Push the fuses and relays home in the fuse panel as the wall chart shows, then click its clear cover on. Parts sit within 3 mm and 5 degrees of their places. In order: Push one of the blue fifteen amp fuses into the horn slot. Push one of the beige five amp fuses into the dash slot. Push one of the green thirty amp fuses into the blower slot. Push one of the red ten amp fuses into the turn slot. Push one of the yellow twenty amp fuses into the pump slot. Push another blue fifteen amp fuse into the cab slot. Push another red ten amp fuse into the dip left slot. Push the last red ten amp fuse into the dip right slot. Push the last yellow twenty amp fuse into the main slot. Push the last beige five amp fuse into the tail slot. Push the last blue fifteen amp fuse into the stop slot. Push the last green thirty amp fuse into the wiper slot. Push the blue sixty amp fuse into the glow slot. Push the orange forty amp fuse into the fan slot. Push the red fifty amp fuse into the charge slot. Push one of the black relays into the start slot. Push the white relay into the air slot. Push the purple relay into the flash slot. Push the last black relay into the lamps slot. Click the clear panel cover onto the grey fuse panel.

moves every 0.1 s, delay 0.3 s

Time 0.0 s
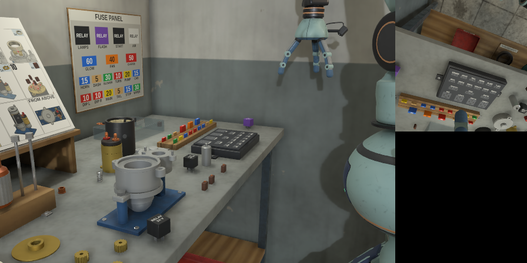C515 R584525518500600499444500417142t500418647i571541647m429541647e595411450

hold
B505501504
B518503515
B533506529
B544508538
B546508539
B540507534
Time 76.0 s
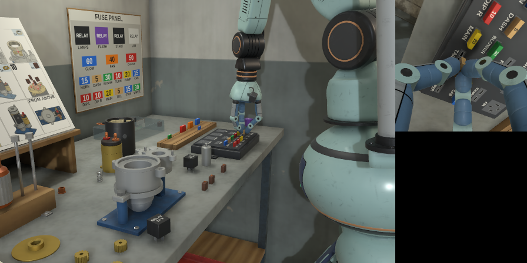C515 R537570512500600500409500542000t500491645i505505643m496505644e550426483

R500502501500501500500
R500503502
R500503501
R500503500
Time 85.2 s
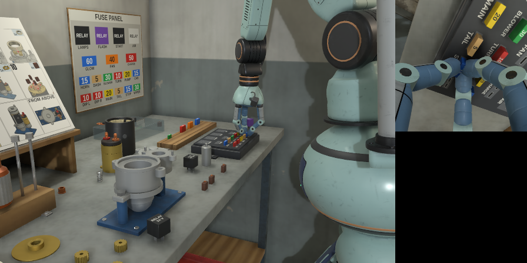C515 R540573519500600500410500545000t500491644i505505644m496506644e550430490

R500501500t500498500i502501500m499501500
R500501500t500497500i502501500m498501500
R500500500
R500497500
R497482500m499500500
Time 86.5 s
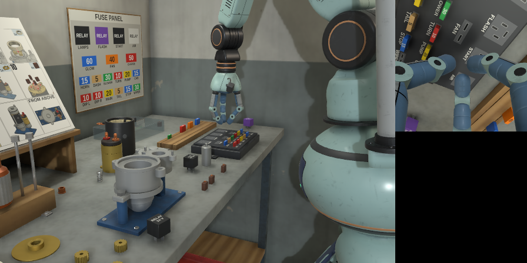C515 R519564521500600501410500544015t500484645i513509645m487509646e547427482

R446504501
R451505500
R458507499
R472510499
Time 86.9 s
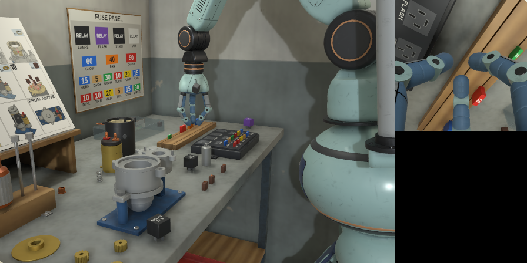C515 R495565523501600500409501542019t500482646i515509647m485509646e535435483

R485511500
R493507500
hold
hold
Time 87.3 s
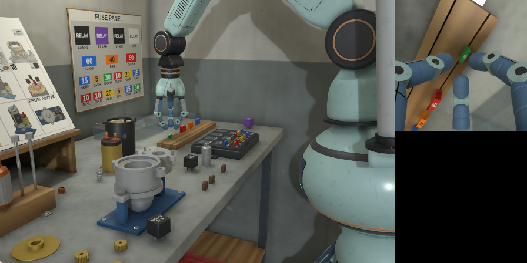C515 R479569523500600500409501542020t500482646i515509647m485509646e526443484

hold
hold
R501506501
R501513502
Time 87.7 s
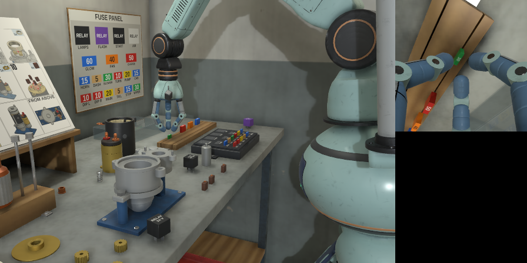C515 R478570523500600500409500542020t500482646i515509647m485509646e525445485

R501515501
R500512500
R500506500
R500502500
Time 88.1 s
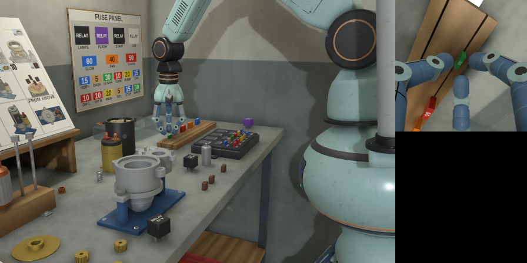C515 R478573523500600500409500542020t500482646i515509647m485509646e524447486

hold
Rt500505500i495497500m504498500
hold
Ri495497500m504497500
Rt500505500i495497499m504497500
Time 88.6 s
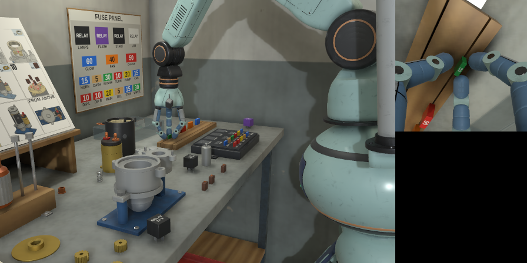C515 R479576523500600500409500542020t500482646i515509647m485509646e523448486

Ri495497499m504497500
Rt500501500i498499499m501499499
Rt500513491i481489487m518489487
Rt500527481i467480470m532481471
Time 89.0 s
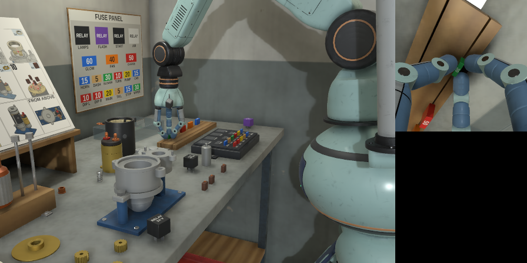C515 R479576523500600500409500542010t500487647i511506647m489507647e523448486

Rt500534473i463477457m537478459
Ri465477459m535478461
Rt500532475
Ri465477460m534478462
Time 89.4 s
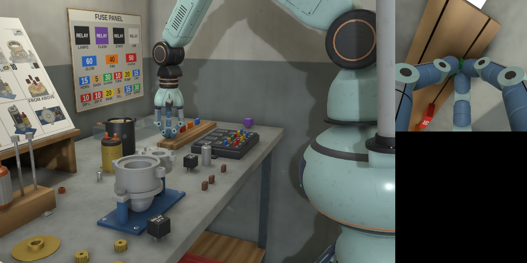C515 R478576523500600500409500542001t500490645i505505645m494505644e523448486

hold
hold
R500489500
R503479500
R518475501
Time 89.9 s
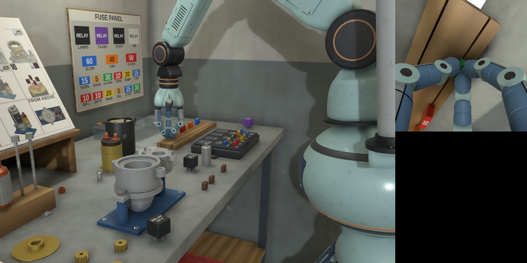C515 R478576523500600500409500542000t500491645i504505644m495505644e523448486

R533479501
R544486502
R550495503
R552499504
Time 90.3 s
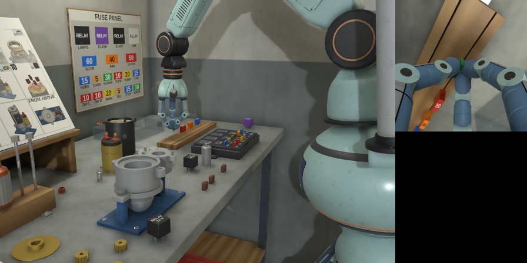C515 R482569524500600500409500542000t500491645i504505644m495505644e527443485

R552500503
R552500503
R552500503501500499500
R551500503
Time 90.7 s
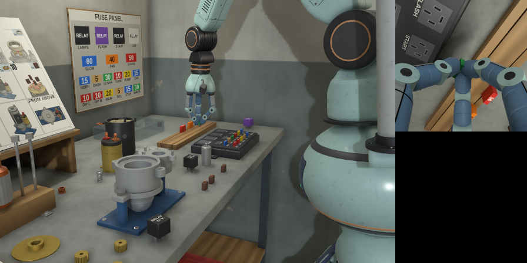C515 R505565524499600500409499542000t500491645i504505644m495505644e538434484

R551500502500500499500
R547502502
R539503502
R524509501
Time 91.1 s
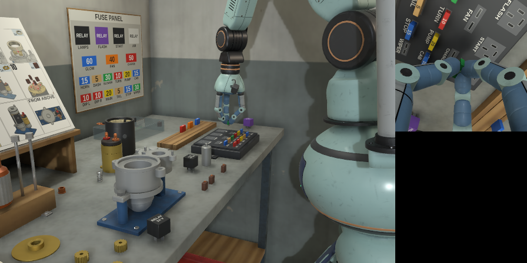C515 R528565525499600500409499542000t500491645i504505644m495505644e548428485

R511513500
R503509501
hold
hold
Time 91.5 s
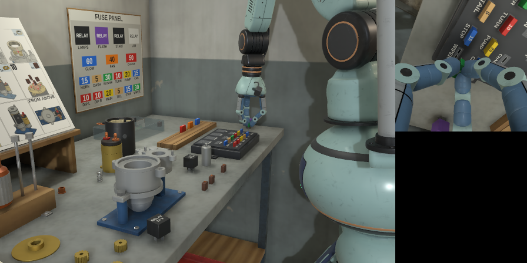C515 R542568525499600500409499542000t500491645i504505644m495505644e554427488

hold
R499504500
R498506499
R499505499500499500500
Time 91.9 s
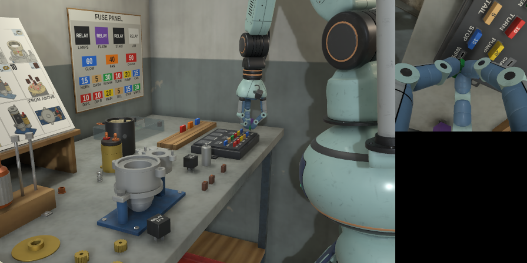C515 R543569526500600500409500542000t500491645i504505644m495505644e554428490

R500504500
R500503500
R500504500
R500507500
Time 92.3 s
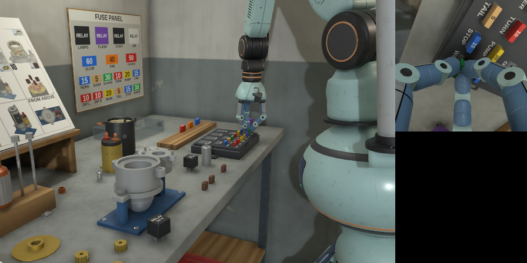C515 R542571525500600500409500541000t500491645i504505644m495505644e553429491

R500509500t500531476
R500511500
R500513500
hold
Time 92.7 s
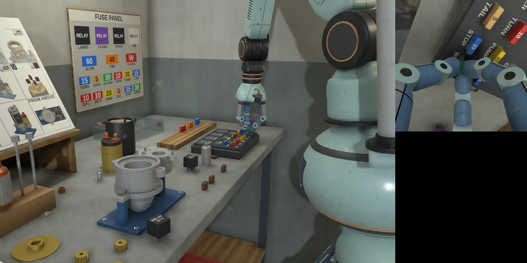C515 R542572526500600500409500541000t500491644i504505644m495506643e552430492

hold
R500505501t500524484i472481473m528482474
R500502501t500509496i489492493m511493493
R500501500t500499500i501500500m499500500
R500501500t500497499i502501500m498502500
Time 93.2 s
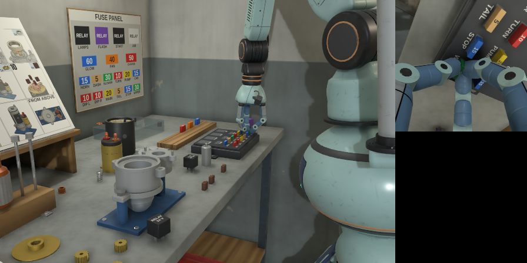C515 R542573525500600500409500541000t500492644i504506644m495506643e552431493

R500501500t500498499i502501500m498501500
R499497501
R498482502i501500500
R494470507t500496500i506503500m496502500
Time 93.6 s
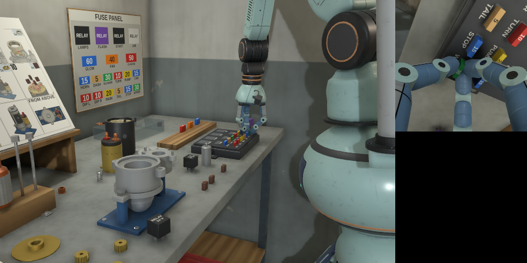C515 R542573525500600500409500541005t500489645i506507645m493507644e552431492

R483478520t500495501i508503501m494502501
R470493534t500495502i508502502m493502502
R463501541t500497502m494501502
R463502540t500498501i503500501
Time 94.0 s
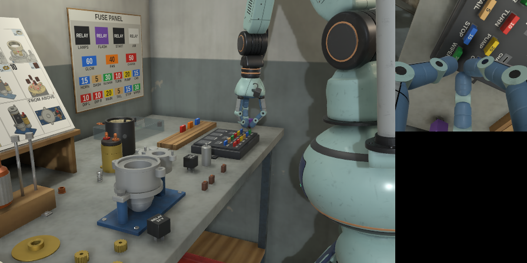C515 R541566527500600500409499541008t500487644i508508645m491508644e554427488

R463502538t500498501
R463502539
R463503540
R464504539i501500500
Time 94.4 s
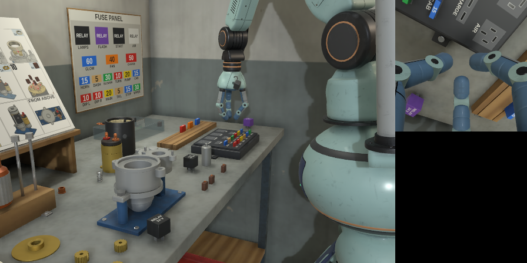C515 R527565543500600500409500542021t500481646i516510646m484510646e549434494

R466504536
R471504531
R479505523
R486506514
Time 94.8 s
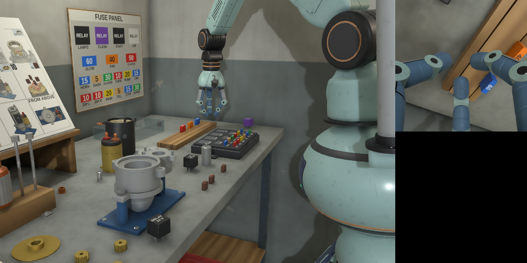C515 R513565559500600500409501541023t500480647i517510647m483510646e541447503

R493504506
hold
hold
hold
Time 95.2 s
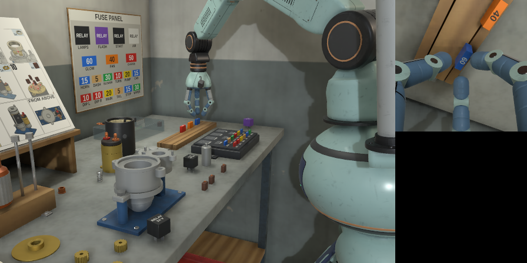C515 R501568571500600500409500542023t500480647i517510647m483510646e537458508

hold
R500506500500501500500
R500513500
R499515500
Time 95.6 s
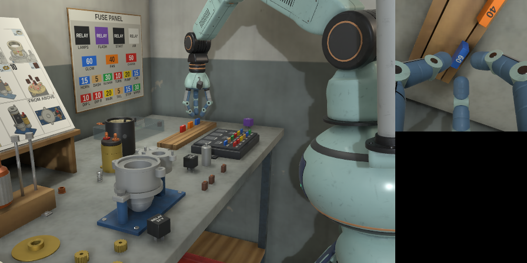C515 R501568572500600500409500541023t500480647i517510647m483510646e537458509

R499512500
R500507500
hold
hold
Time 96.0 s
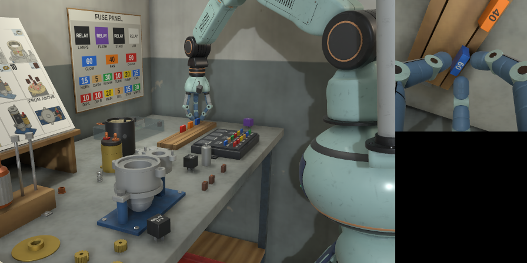C515 R501573572500600500409500542023t500480647i517510647m483510646e536461510

Rt500505500i496498500m504498500
hold
Rt500505500i496498500m504498500
Rt500505500i495497500m504497500
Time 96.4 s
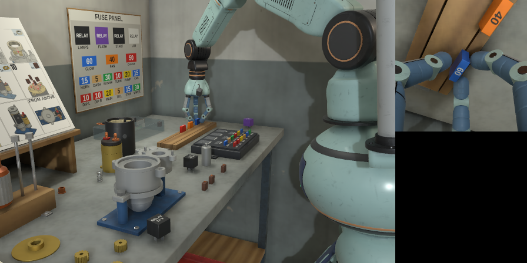C515 R500574572500600500409500542023t500480647i517510647m483510646e536462510

Rt500501500m504497500
Ri500500499m505497500
Ri501500499m505496499
Rm506496499
